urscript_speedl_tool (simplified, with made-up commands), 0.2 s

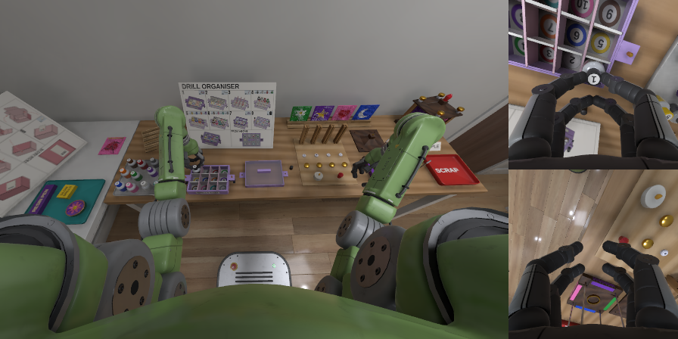R 418 568 313, 0 100 0, -50 0 87, 26, tips 18 -21 146, 18 21 147, -18 21 147, -18 -21 147. L -265 624 417, 0 100 0, -96 0 -27, 15, tips 18 16 146, 18 -15 146, -18 -5 143, -18 6 143. Base. Camera 686, 0 85 52, 100 0 0

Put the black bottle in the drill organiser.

right: speedl(in_tool([0.000, 0.000, 0.000, 0.00, 0.00, 0.00]), a=5)
right: rq_move(202)
right: set_thumb([0.000, 0.000, 0.000])
right: set_index([0.000, 0.000, 0.000])
right: set_middle([0.000, 0.000, 0.000])
right: set_ring([0.000, 0.000, 0.000])
left: speedl(in_tool([0.002, -0.003, 0.021, 0.00, 0.00, 0.00]), a=5)
left: rq_move(255)
left: set_thumb([0.000, 0.000, 0.000])
left: set_index([0.000, 0.000, 0.000])
left: set_middle([0.000, 0.000, 0.000])
left: set_ring([0.000, 0.000, 0.000])
set_base([0.000, 0.000, 0.00])
